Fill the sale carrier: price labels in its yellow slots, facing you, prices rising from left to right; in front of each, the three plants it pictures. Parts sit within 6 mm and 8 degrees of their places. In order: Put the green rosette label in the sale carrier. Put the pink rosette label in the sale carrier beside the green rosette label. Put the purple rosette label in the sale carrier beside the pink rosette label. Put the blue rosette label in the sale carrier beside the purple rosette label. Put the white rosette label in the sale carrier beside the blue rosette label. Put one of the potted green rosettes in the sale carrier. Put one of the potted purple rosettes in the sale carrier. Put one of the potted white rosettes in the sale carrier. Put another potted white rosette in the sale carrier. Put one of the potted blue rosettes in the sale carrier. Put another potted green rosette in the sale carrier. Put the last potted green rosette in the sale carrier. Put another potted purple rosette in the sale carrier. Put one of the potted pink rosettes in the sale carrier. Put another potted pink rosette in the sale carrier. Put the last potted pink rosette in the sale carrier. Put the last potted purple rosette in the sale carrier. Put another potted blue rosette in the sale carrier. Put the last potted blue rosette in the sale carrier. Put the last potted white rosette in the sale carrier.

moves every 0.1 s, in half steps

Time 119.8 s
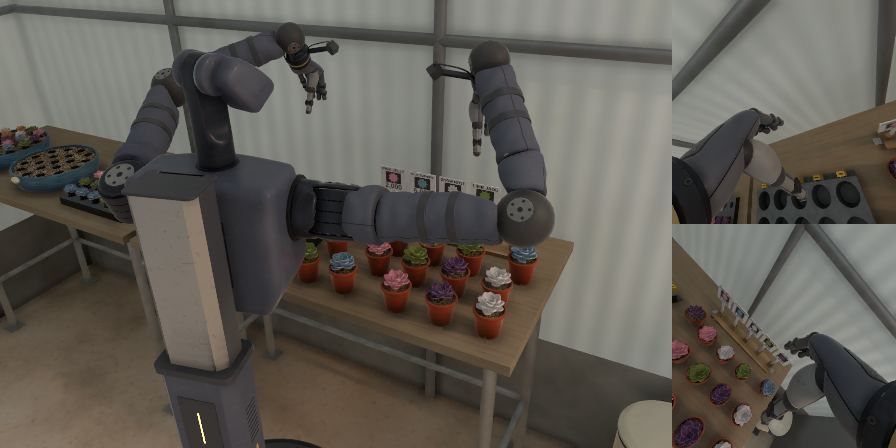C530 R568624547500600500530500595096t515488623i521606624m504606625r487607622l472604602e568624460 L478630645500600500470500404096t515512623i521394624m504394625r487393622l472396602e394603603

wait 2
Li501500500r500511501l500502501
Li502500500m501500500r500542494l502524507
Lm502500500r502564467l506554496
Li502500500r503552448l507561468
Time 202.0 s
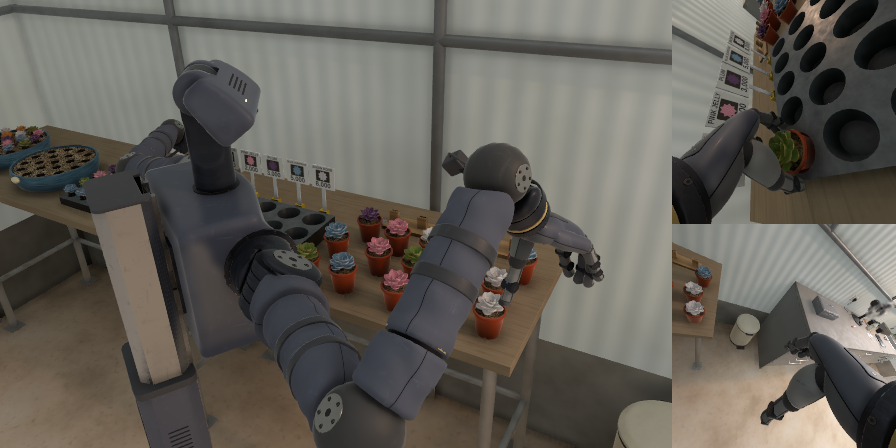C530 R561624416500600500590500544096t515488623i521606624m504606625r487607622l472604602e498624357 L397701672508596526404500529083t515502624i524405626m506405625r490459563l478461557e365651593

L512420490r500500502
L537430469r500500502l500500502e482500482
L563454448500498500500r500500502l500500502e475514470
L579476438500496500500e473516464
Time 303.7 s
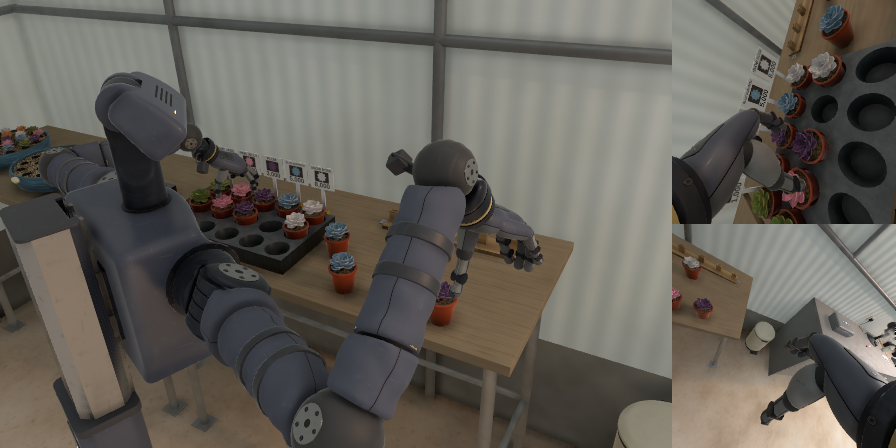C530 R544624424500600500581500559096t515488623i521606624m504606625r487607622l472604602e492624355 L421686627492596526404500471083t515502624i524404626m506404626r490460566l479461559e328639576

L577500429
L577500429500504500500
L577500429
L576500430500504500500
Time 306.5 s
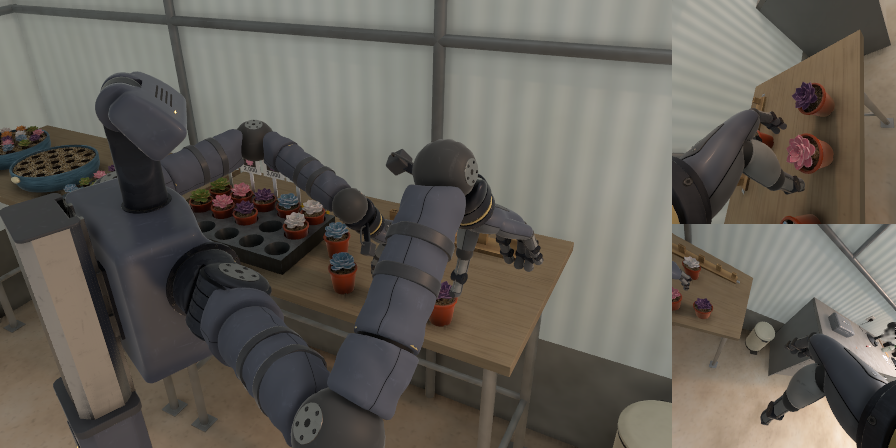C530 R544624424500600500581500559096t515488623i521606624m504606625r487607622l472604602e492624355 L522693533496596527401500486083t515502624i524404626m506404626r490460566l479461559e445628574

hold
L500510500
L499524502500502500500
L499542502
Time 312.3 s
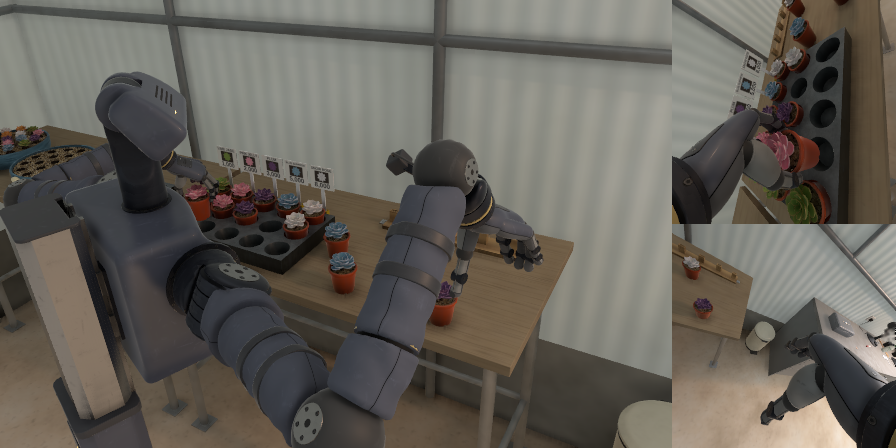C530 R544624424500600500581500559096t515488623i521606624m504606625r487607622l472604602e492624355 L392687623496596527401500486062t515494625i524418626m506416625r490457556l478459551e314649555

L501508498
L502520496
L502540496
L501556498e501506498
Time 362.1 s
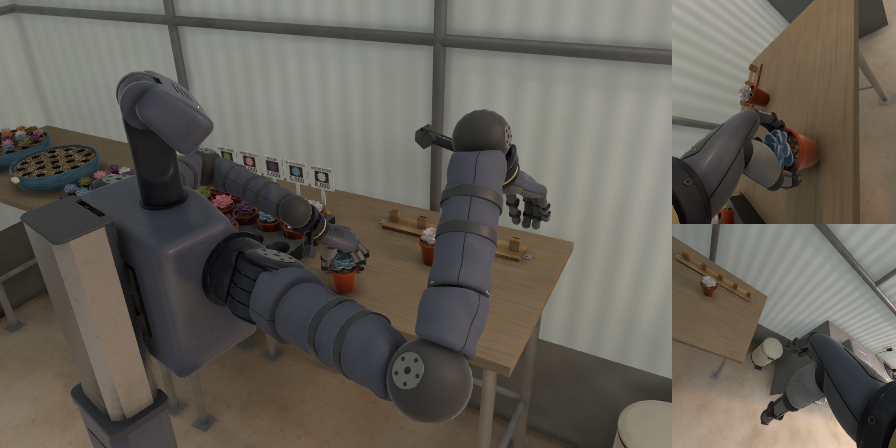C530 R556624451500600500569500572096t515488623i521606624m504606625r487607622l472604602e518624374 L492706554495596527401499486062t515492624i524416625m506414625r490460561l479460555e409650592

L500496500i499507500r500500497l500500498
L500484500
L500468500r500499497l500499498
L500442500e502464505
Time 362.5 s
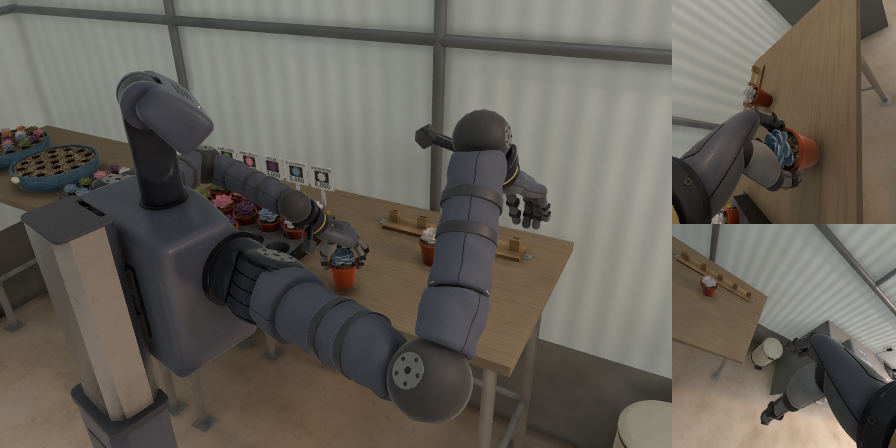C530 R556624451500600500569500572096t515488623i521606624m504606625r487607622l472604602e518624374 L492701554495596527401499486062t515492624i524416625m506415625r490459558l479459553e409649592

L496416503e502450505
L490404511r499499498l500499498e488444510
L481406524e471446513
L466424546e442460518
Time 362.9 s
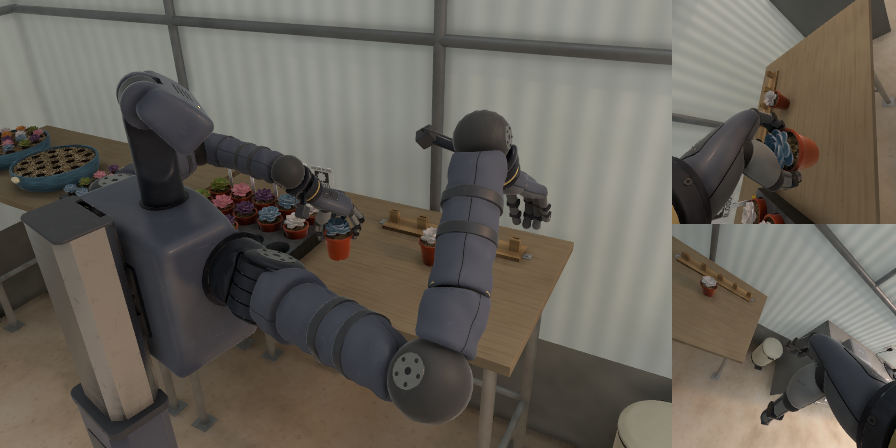C530 R557624451500600500569500572096t515488623i521606624m504606625r487607622l472604602e518624374 L489681558496596528401499487062t515492624i524416625m506415625r490458556l478458551e406637594

L451446565500498500500r500498499e418472518
L439470575e401486516
L432488576e391498509
L426498573500500500500e388502501
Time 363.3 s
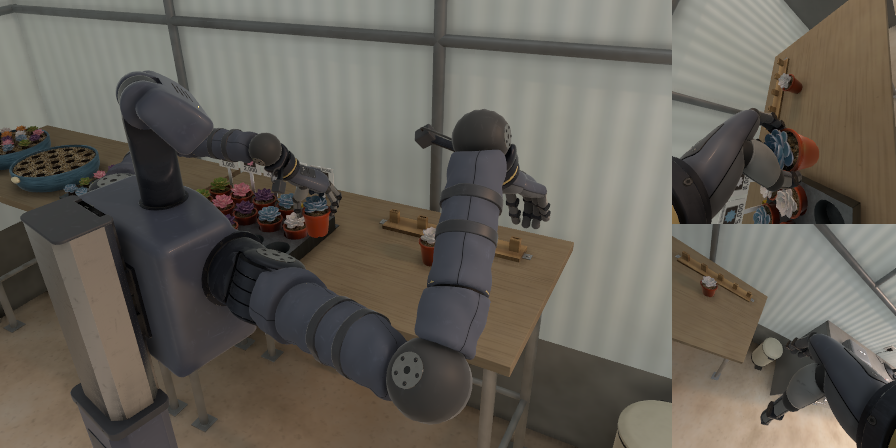C530 R556624451500600500569500572096t515488623i521606624m504606625r487607622l472604602e518624374 L475676575496596527401500486062t515492624i524416625m506415625r490457556l478458551e385634597

L422500569e385502493
L417500564
L416500559
L413498555
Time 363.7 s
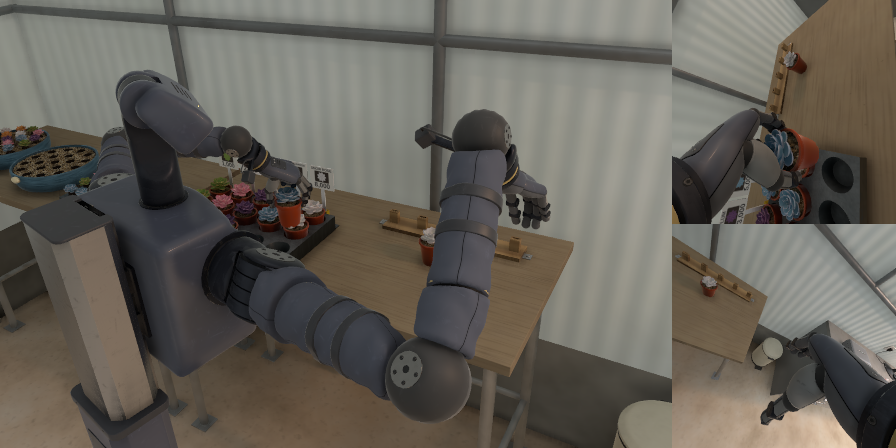C530 R556624451500600500569500572096t515488623i521606624m504606625r487607622l472604602e517624374 L457676589496596527401500486062t515492624i524416625m506415625r490457556l478458551e360635594

L409500549
L407502544
L408508538
L420528528
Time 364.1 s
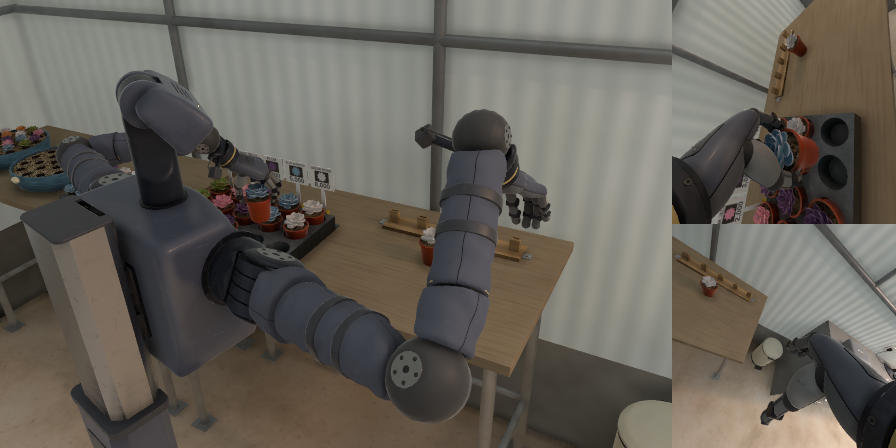C530 R556624451500600500569500572096t515488623i521606624m504606625r487607622l472604602e517624374 L436678598496596528401500486062t515492624i524416625m506415625r490457556l478458551e337635582

L438548518
L466546510
L489534504
L499518502
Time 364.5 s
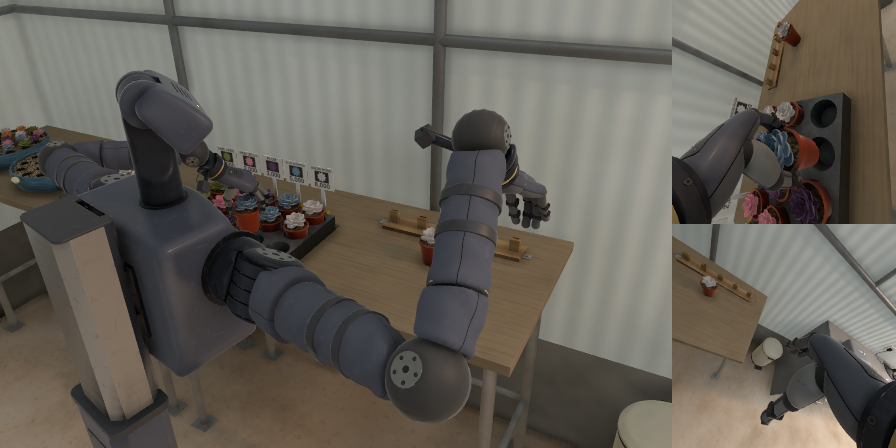C530 R556624451500600500569500572096t515488623i521606624m504606625r487607622l472604602e517624374 L430687600496596527401500486062t515492624i524416625m506415625r490457556l478458551e328635576

hold
hold
hold
L499508497
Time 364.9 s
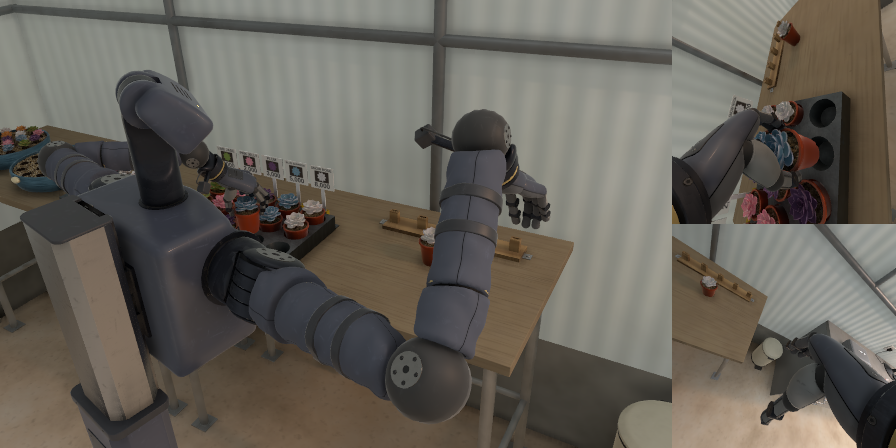C530 R556624451500600500569500572096t515488623i521606624m504606625r487607622l472604602e517624374 L430687600496596527401500486062t515492624i524416625m506415625r490457556l478458551e328635576

L499522497
L499542497
L499556497
L499560497
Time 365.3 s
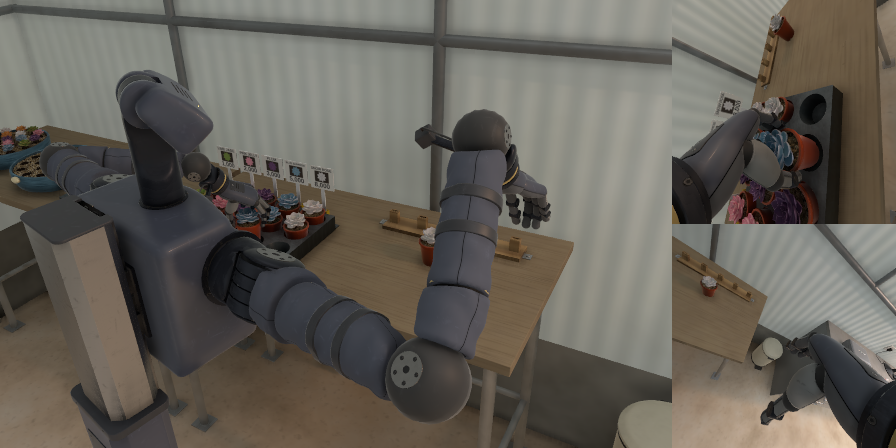C530 R556624451500600500569500572096t515488623i521606624m504606625r487607622l472604602e517624374 L429697600496596527401500485062t515492624i524416625m506415625r490457556l478458551e329636576

L501554498
L501538498
L500522500501500498500t500490500i500505500m500505500
Lt500497500i500502500m500502500
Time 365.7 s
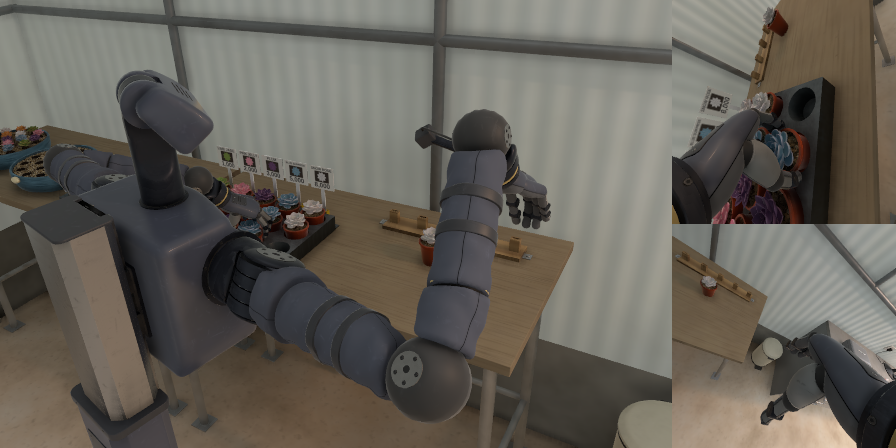C530 R556624451500600500569500572096t515488623i521606624m504606625r487607622l472604602e517624374 L429705600496596528401500486062t515492624i524416625m506414625r490457556l478458551e330637578

Lt500501500i500499500m500499500
Lt500502500i500498500m500498500
Lt500503500i500497500m500497500
Lt500504500i500496500m500496500
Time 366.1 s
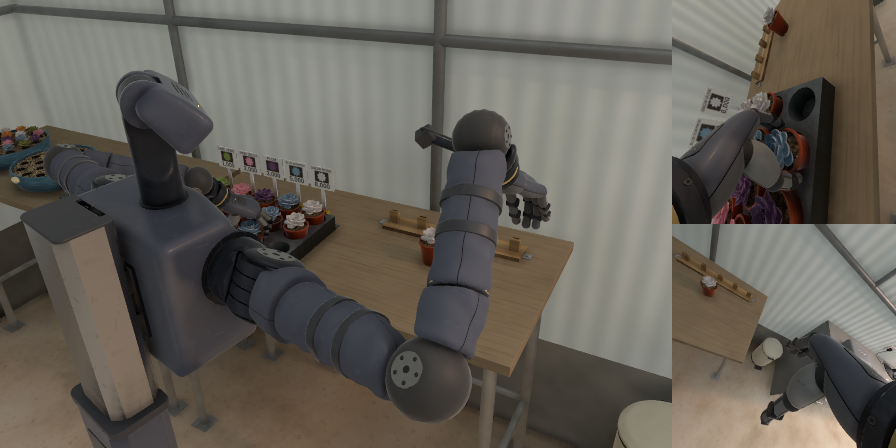C530 R556624451500600500569500572096t515488623i521606624m504606625r487607622l472604602e517624374 L429705600496596528401500486068t515495624i524413625m506411625r490457556l478458551e330637578

Lt500508500i500490500m500490500r500502504l500502504
Lm500493500r500501503l500501503
Lr500502507l501502506
L500496500r500501504l500501503
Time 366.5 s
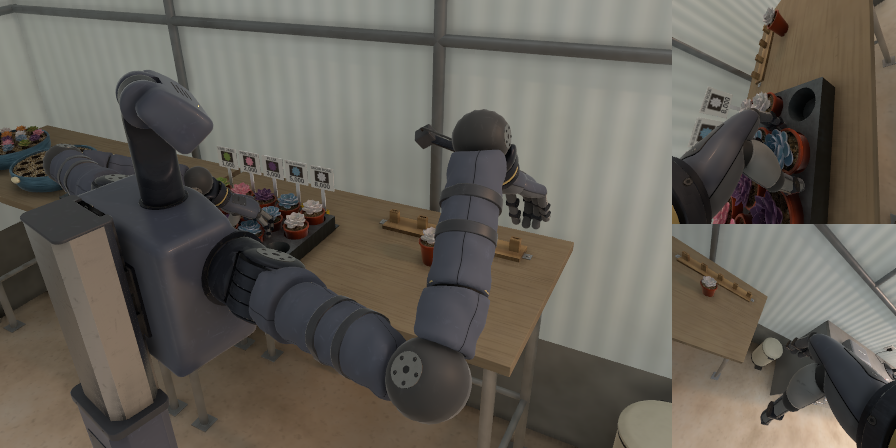C530 R556624451500600500569500572096t515488623i521606624m504606625r487607622l472604602e517624374 L429705600496596528401500486084t515503624i524404625m506404625r490459561l478460555e330637577

L500484500r500500504l500500503
L500466500r500500502l500500502
L503438499r500500502
L515418496r500500502
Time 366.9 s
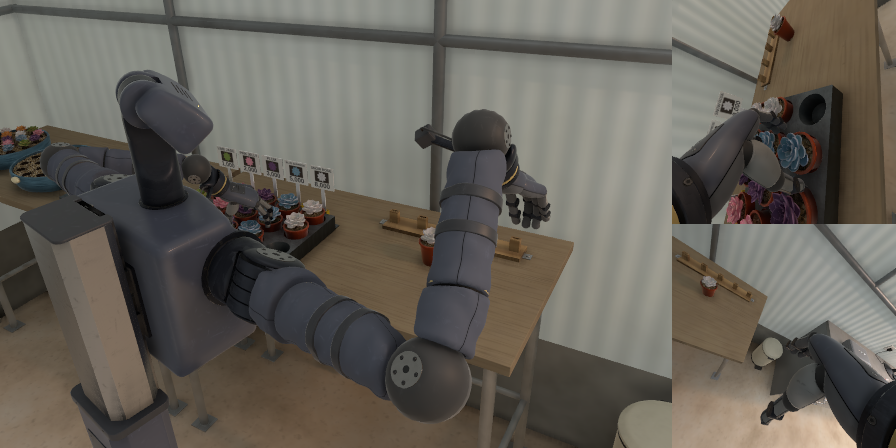C530 R556624451500600500569500572096t515488623i521606624m504606625r487607622l472604602e517624374 L430694600497596528401501485084t515503624i524404625m506404625r490459564l478460558e329636577

L549430491r500500502l501500501
Re498500499 L584454488r500501501e575504557
L603478486497502501500r500501501e597500565
L608494484l500500501e607504559
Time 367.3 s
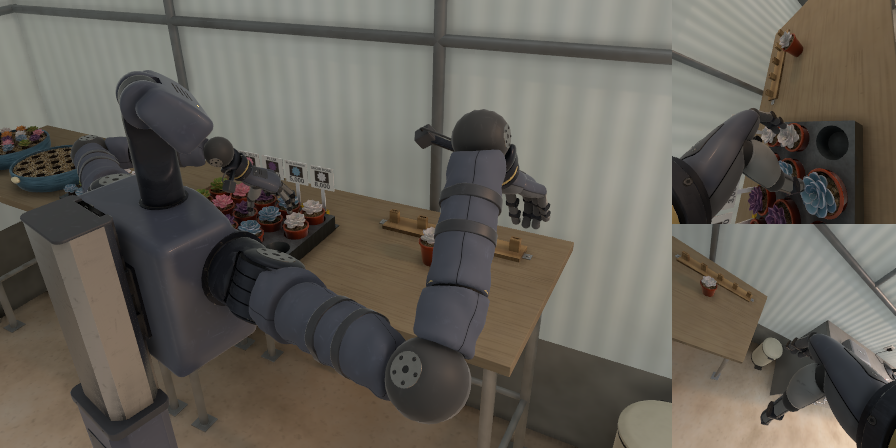C530 R556624451500600500569500572096t515488623i521606624m504606625r487607622l472604602e517624374 L449686597496596527401500487084t514503624i524404625m506404625r490460566l479460559e343636587

L609500482500502500500
L607500481
L607500481501504498500
L609500482
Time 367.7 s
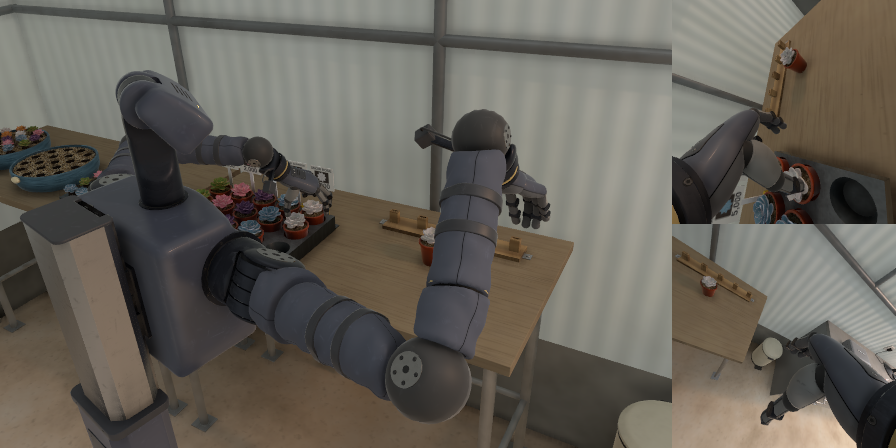C530 R556624451500600500569500572096t515488623i521606624m504606625r487607622l472604602e517624374 L473686592497596527401500489084t515503624i524404625m506404625r490460566l478461560e369638596

L608500484500502500500
L607500481500504500500e613498502
L607498481e610496494
L606498483501502498500e607498486
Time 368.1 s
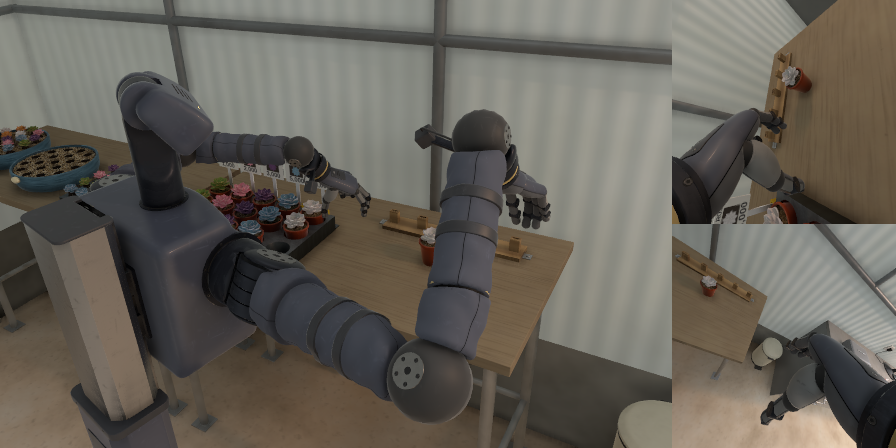C530 R556624451500600500569500572096t515488623i521606624m504606625r487607622l472604602e518625374 L497686588497596527400499490084t515503624i524404625m506404625r490460566l478460560e394639596

L606500483501504498500
L606500483
L608500484501502498500
L608498484501502498500
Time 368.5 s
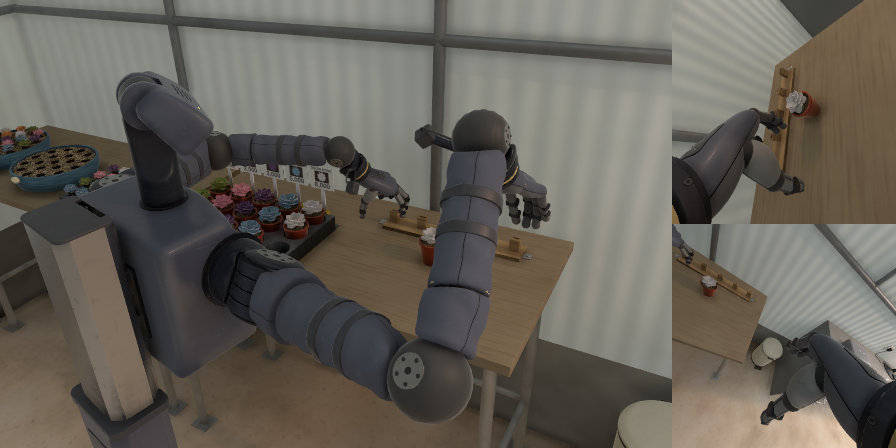C530 R556624451500600500569500572096t515488623i521606624m504606625r487607622l472604602e518625374 L522686584497596527400499492084t515503624i524404625m506404625r490460566l478460560e418639590

L606500483501504498500
L606504483e598494436
L601514485e593500428
L588522488501502498500
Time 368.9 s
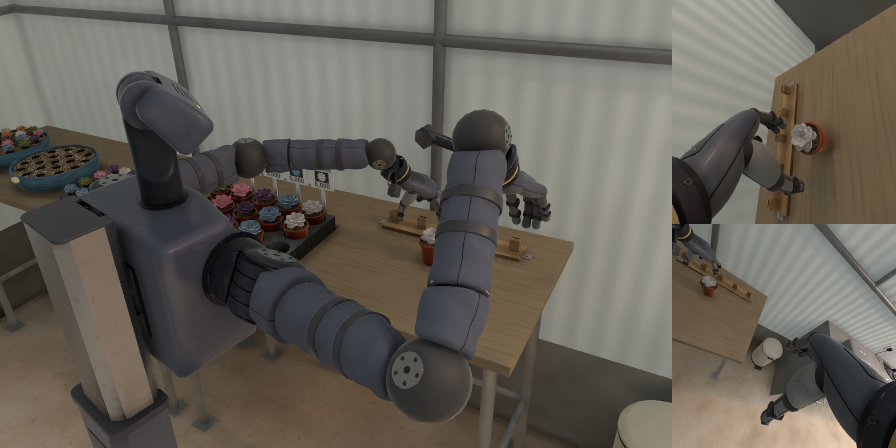C530 R556624451500600500569500572096t515488623i521606624m504606625r487607622l472604602e517624374 L544688580497596526400499494084t515503624i524404625m506404625r490460566l478460560e439639575

L557530492
L524530501
L505518504
L498506504
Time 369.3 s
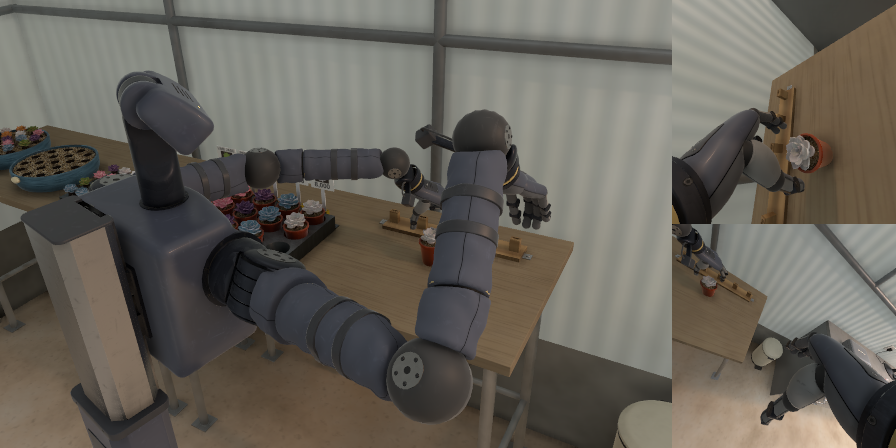C530 R556624451500600500569500572096t515488623i521606624m504606625r487607622l472604602e517624374 L550693580498596527400499495084t515503624i524404625m506404625r490460566l478460560e447642567

hold
hold
L502512501
L502526501503500499500
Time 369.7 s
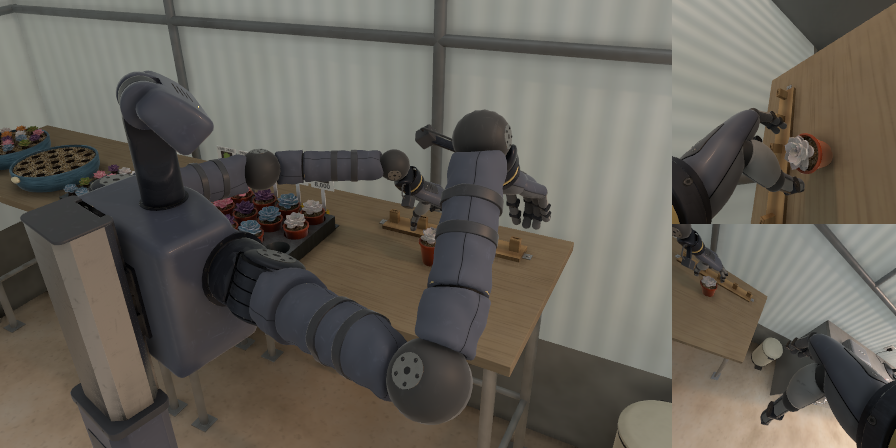C530 R556624451500600500569500572096t515488623i521606624m504606625r487607622l472604602e517624374 L550695580498596527400500495084t515503624i524404625m506404625r490460566l478460560e447643567

L500542500
L500552500t500495500i500505500m500504500
L500546500t500494500i500506500m500505500
L500530500t500494500m500505500
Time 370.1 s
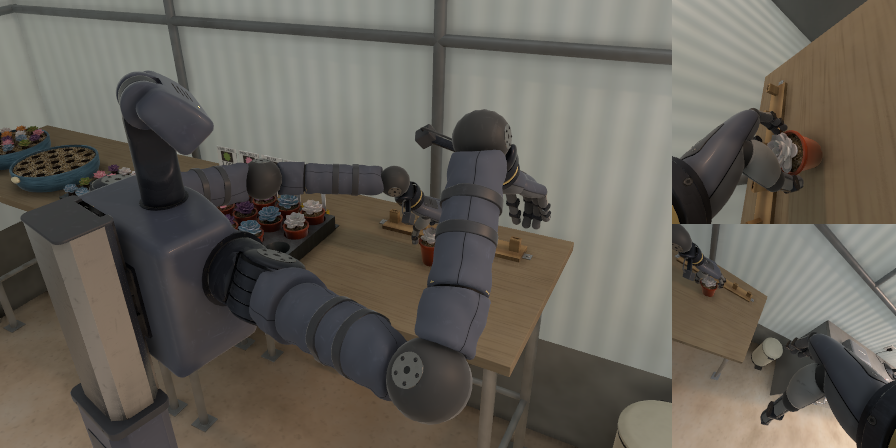C530 R556624451500600500569500572096t515488623i521606624m504606625r487607622l472604602e517624374 L550704580499596528400500495075t515498624i524409625m506408625r490460566l478460560e447648565

L499514502t500494500i500506500m500505500
Lt500494500i500506500m500505500
Lt500494500i500506500m500505500
L500500500t500499500i500501500m500505500
Lt500497500i499502500m500501500
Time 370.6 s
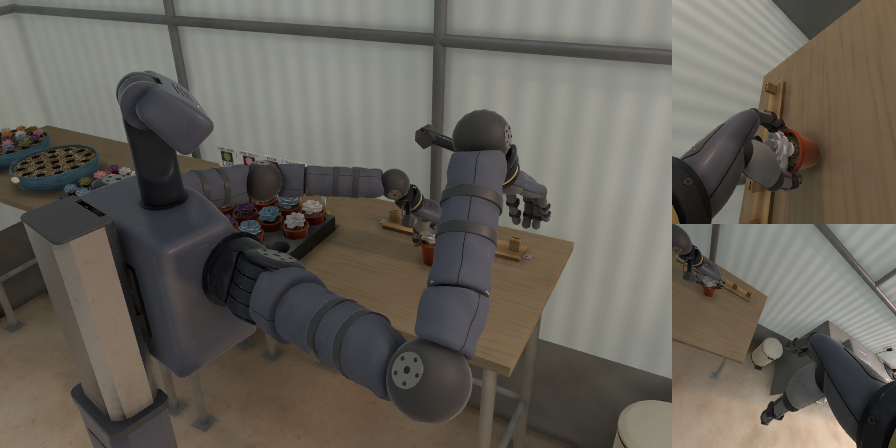C530 R556624451500600500569500572096t515488623i521606624m504606625r487607622l472604602e517624374 L550706580499596528400500495066t515494624i524414625m506413625r490460566l478460560e448649565

L498502499t501491500i499504500m500502499r500500498l500500499
Lt501486500i499506500m500504499r500500497l501500497
Lt501485500i500507500m500506499
Li500508500m500508499r500500497
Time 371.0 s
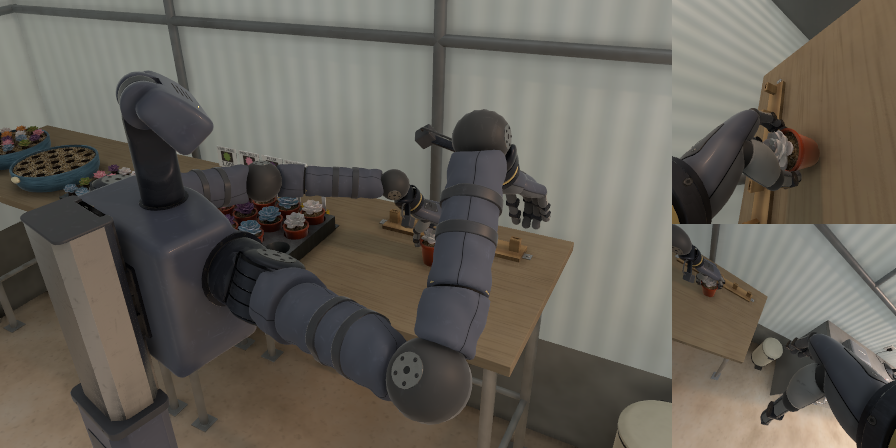C530 R556624451500600500569500572096t515488623i521606624m504606625r487607622l472604602e517624374 L550706580499596528400500495063t515491624i524414625m506413625r490460563l479460557e447649565

Li499509500r500500497l501500498
L500498500l500500498
L500486500r500500497l500500498
L500468500t500486499i499507500l500500498
